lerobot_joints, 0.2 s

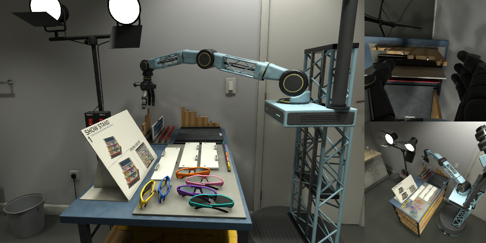R joints 22 68 -5 30 7 77 66, 951 -372 218, 9 0 -100, -1 -100 0, 135, tips 0 -81 175, 30 77 178, 0 78 178, -30 78 178. Torso joints 553. Base. Camera 527 1260 452, 10 -97 -22, -100 -9 -3
{"j1.pos": 22.0, "j2.pos": 68.3, "j3.pos": -4.8, "j4.pos": 30.0, "j5.pos": 6.6, "j6.pos": 77.0, "j7.pos": 65.8, "grip.pos": 89, "thumb_x.pos": 0.0, "thumb_y.pos": -80.6, "thumb_z.pos": 175.3, "index_x.pos": 30.3, "index_y.pos": 77.5, "index_z.pos": 178.1, "middle_x.pos": 0.0, "middle_y.pos": 77.8, "middle_z.pos": 177.7, "ring_x.pos": -30.3, "ring_y.pos": 77.9, "ring_z.pos": 178.2, "t1.pos": 552.8, "forward.pos": 0.0, "left.pos": 0.0, "turn_left.pos": 0.0}

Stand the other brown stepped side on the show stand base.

{"j1.pos": 21.8, "j2.pos": 68.1, "j3.pos": -5.1, "j4.pos": 31.0, "j5.pos": 6.5, "j6.pos": 76.0, "j7.pos": 66.3, "grip.pos": 89, "thumb_x.pos": 0.0, "thumb_y.pos": -80.4, "thumb_z.pos": 175.4, "index_x.pos": 30.3, "index_y.pos": 77.8, "index_z.pos": 178.0, "middle_x.pos": 0.0, "middle_y.pos": 77.9, "middle_z.pos": 177.7, "ring_x.pos": -30.3, "ring_y.pos": 78.2, "ring_z.pos": 178.1, "t1.pos": 552.6, "forward.pos": 0.0, "left.pos": 0.0, "turn_left.pos": 0.0}
